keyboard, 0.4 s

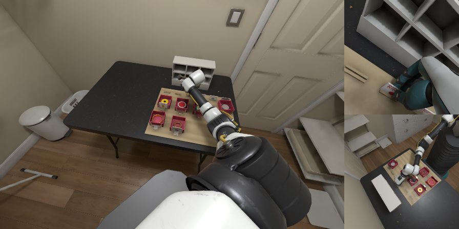R 165 598 676, 1 100 0, 19 0 98, 0, tips 15 39 124, 24 52 125, 6 53 125, -10 41 57, -22 41 51. Base. Head -40 49. Camera 1387, 4 79 61, 100 -5 0

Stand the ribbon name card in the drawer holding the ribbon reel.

> a4 r26 s10 ring 0 1 -1
